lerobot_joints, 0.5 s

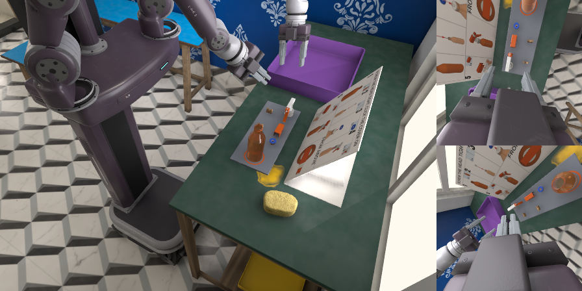R joints -46 21 35 93 3 -12 73, 435 191 294, 49 48 -73, -32 -68 -66, 7. L joints 36 38 19 84 31 45 -152, 466 386 250, 20 -32 -93, -98 1 -21, 60. Torso joints 820. Base. Camera 656 -504 814, -31 57 -76, 88 48 0
{"right_j1.pos": -45.6, "right_j2.pos": 21.1, "right_j3.pos": 34.9, "right_j4.pos": 92.8, "right_j5.pos": 2.8, "right_j6.pos": -12.4, "right_j7.pos": 72.8, "right_grip.pos": 7, "left_j1.pos": 36.4, "left_j2.pos": 37.8, "left_j3.pos": 19.1, "left_j4.pos": 83.8, "left_j5.pos": 31.4, "left_j6.pos": 45.5, "left_j7.pos": -152.5, "left_grip.pos": 64, "t1.pos": 820.0, "forward.pos": 0.0, "left.pos": 0.0, "turn_left.pos": 0.0}

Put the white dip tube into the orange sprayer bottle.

{"right_j1.pos": -40.8, "right_j2.pos": 10.9, "right_j3.pos": 43.0, "right_j4.pos": 103.2, "right_j5.pos": 0.8, "right_j6.pos": -38.4, "right_j7.pos": 40.9, "right_grip.pos": 7, "left_j1.pos": 29.4, "left_j2.pos": 31.0, "left_j3.pos": 23.7, "left_j4.pos": 91.9, "left_j5.pos": 37.0, "left_j6.pos": 38.2, "left_j7.pos": -152.3, "left_grip.pos": 64, "t1.pos": 819.9, "forward.pos": 0.0, "left.pos": 0.0, "turn_left.pos": 0.0}
